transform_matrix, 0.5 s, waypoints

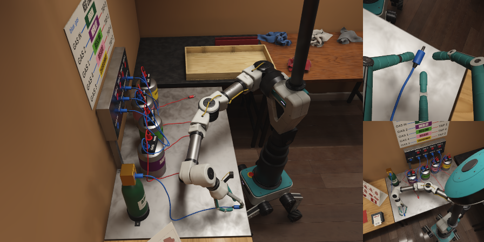R 444 297 44, -50 18 -85, 33 94 0, 38, tips 0 -26 200, 22 13 199, -21 12 199. Base. Camera 848 792 1181, -22 -68 -70, -94 33 -2
matrix: -0.800 0.330 -0.502 0.444 0.279 0.944 0.175 0.297 0.531 0.000 -0.847 0.044; gripper: 0.038; thumb: 0.000 -0.026 0.200; index: 0.022 0.013 0.199; middle: -0.021 0.012 0.199
base: 0.000 0.000 0.000

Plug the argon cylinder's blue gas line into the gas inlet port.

matrix: -0.800 0.330 -0.502 0.442 0.279 0.944 0.175 0.297 0.531 0.000 -0.847 0.014; gripper: 0.033; thumb: 0.000 -0.023 0.200; index: 0.020 0.011 0.199; middle: -0.020 0.011 0.199
